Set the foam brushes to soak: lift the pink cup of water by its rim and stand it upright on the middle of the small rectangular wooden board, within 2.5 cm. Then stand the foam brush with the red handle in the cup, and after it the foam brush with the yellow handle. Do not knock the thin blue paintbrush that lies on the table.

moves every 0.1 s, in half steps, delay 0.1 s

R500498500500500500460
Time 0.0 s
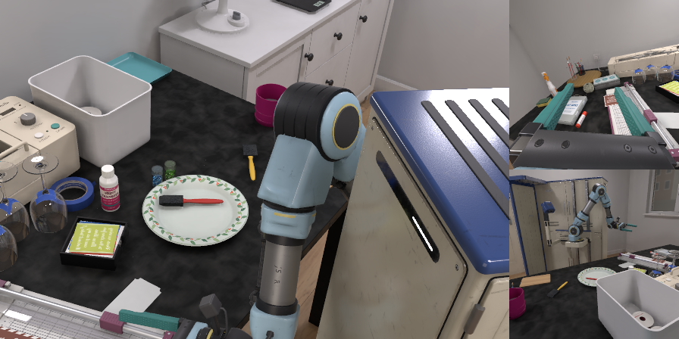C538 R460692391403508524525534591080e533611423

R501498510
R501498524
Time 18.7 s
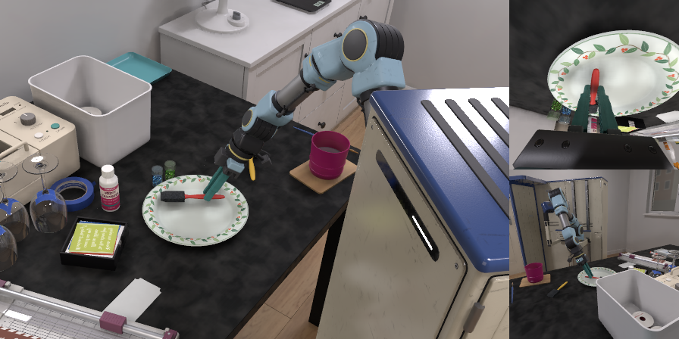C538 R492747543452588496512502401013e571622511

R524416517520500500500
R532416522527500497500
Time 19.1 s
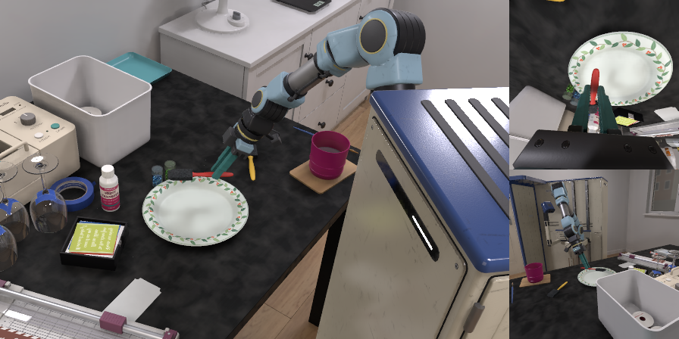C538 R497729547453588510513519403013e575609495

R552432533534498484500
R560440535533498480500
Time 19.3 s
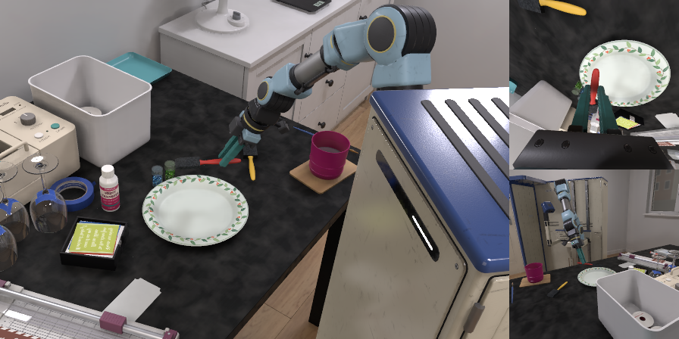C538 R503721550458588521516530406013e575604485

R568448538529498475500
R575454543526498471500
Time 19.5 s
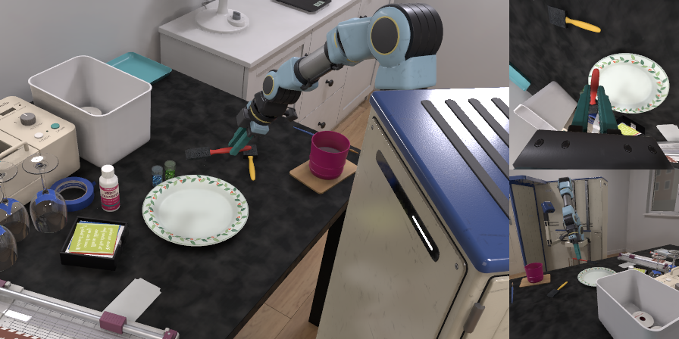C538 R509715554464588531519540410013e574601477

R579462544522498468500
R584468542518498466500
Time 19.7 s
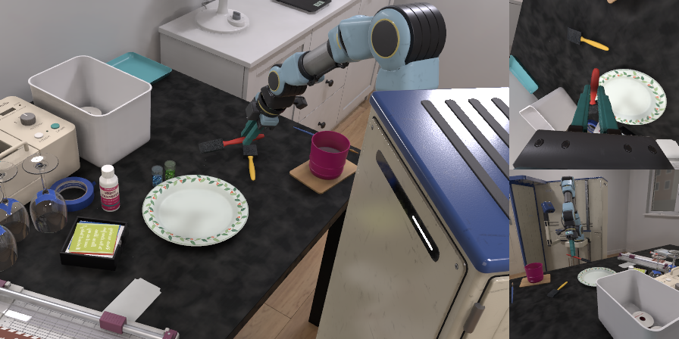C538 R518710559474588539525545414013e572600472

R585472543515498463500
R587476543509498461500
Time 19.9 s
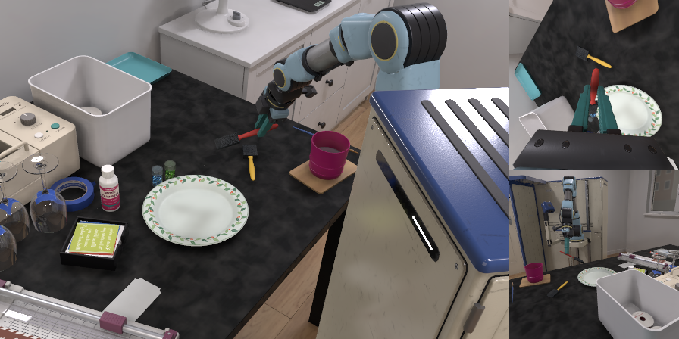C538 R527707563485588544532547417013e572599470

R587476543505498460500
R587478543499498462500
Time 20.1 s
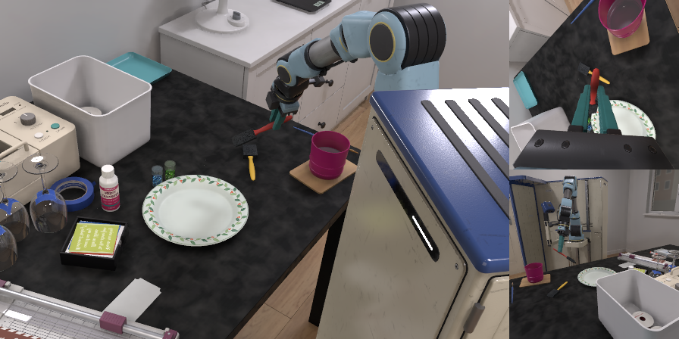C538 R536705568497589546539544419013e571599471

R588480541494498463500
R588482539488498462500
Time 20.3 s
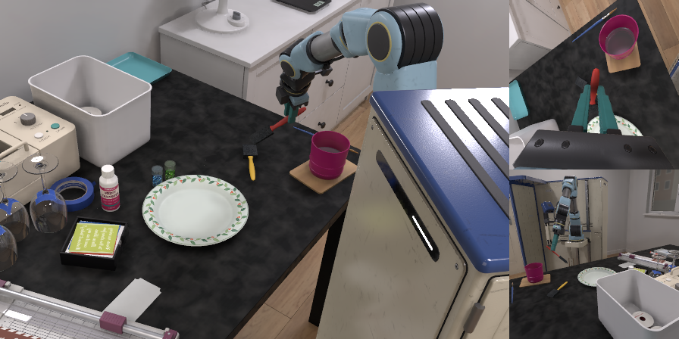C538 R546702572509589545545537419013e570600473

R586484537484498464500
R586490537482498470500
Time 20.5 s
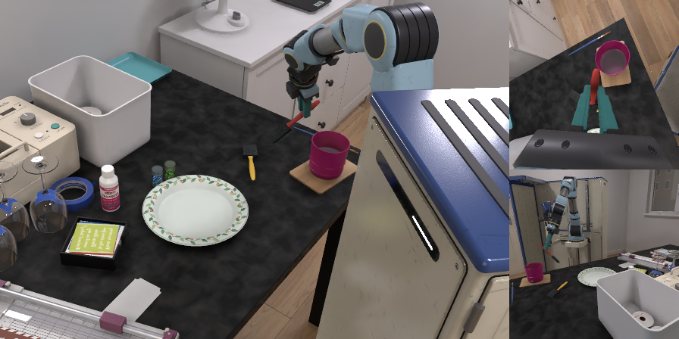C538 R556700576522589541550526418013e569602477

R584492536481498476500
R580496536482498482500
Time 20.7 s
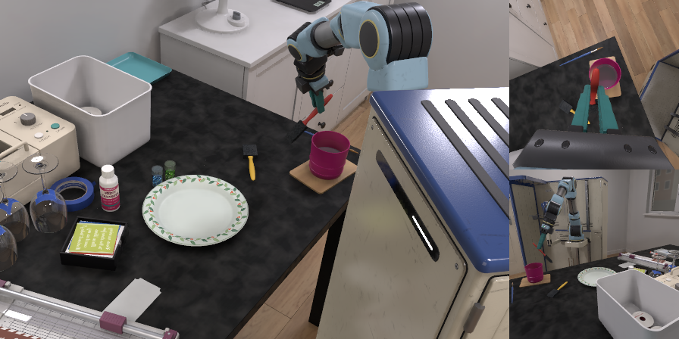C538 R565699580531589535553514417013e569604483

R575502533486498486500
R563506528491500491500
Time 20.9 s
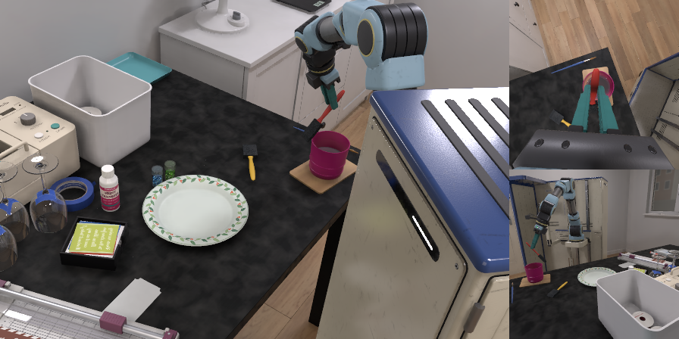C538 R574699584536589529554505416013e570606487

R548506522495500495500
R532502516
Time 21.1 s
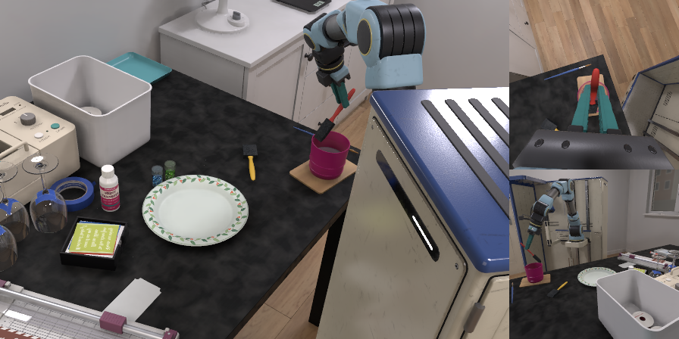C538 R580700587539588526554501416013e571607490

R519502510
R509500505
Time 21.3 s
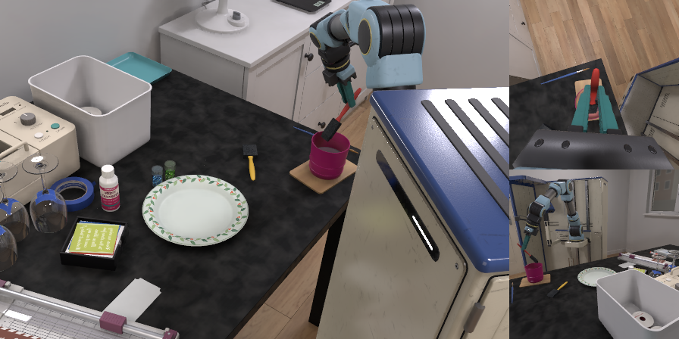C538 R583701589539589525555500416013e572608491

hold
R500498498
